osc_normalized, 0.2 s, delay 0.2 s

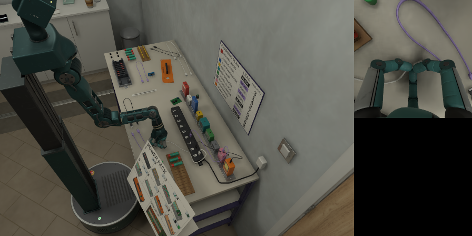R 410 -118 -1, -17 0 -99, -47 88 8, 4, tips 0 -11 136, 8 5 132, -8 5 136. Base. Camera 204 -963 1298, 23 59 -77, 94 -35 1

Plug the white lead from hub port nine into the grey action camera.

[0.002, 0.001, -0.004, 0.000, 0.000, 0.000, 0.98, 0.000, 0.032, -0.033, -0.037, -0.019, -0.046, 0.041, -0.021, -0.052, 0.000, 0.000, 0.000]
